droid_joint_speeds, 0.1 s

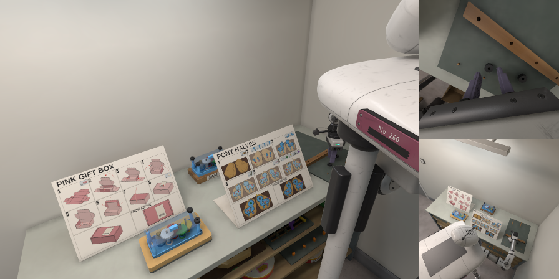R joints 71 85 -92 107 -95 89 -40, 700 -137 56, 0 0 -100, 98 -22 -1, 35. Torso joints 662. Base. Camera -270 436 730, 89 2 -46, -3 -100 -9

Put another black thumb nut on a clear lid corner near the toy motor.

[-0.01, -0.19, -0.09, -0.01, -0.20, -0.03, 0.01, 0.68, -0.017, 0.000, 0.000, 0.00]
